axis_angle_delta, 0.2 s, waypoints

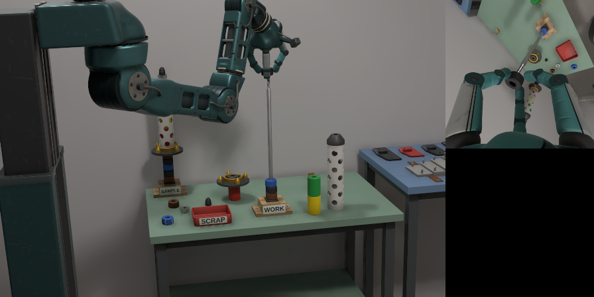R 476 437 427, 9 43 -90, -94 -27 -22, 30, tips 0 -27 152, 15 9 150, -22 13 152. Base. Camera 130 -1428 721, 11 96 -26, 99 -12 -4

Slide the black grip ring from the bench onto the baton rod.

position: -0.1 -0.1 -0.1; gripper: 1.5; thumb: 0.0 0.5 -0.2; index: 0.0 0.0 0.0; middle: 0.5 -0.5 -0.2
base: 0.0 0.0 0.0
